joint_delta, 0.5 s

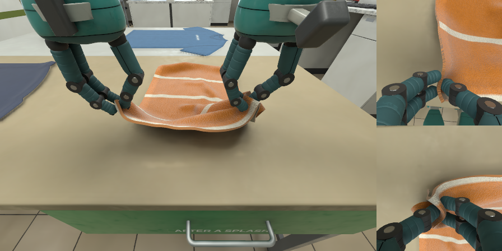R joints 89 51 -82 116 83 -79 -6, 395 -97 309, 8 0 -100, -1 100 0, 0, tips 0 -7 145, 12 9 146, -12 9 146. L joints 100 54 -96 118 -92 68 -2, 390 113 310, 8 -1 -100, 7 -100 1, 0, tips 0 10 147, 12 -5 148, -12 -8 149. Torso joints 486. Base. Head 0 43. Camera 191 0 439, 73 0 -68, 0 -100 0

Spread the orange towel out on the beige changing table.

R450487472550457517556500t500524486i500483492m500482492 L452488476553447480560500t500472484i500522488m500524487 B500500500
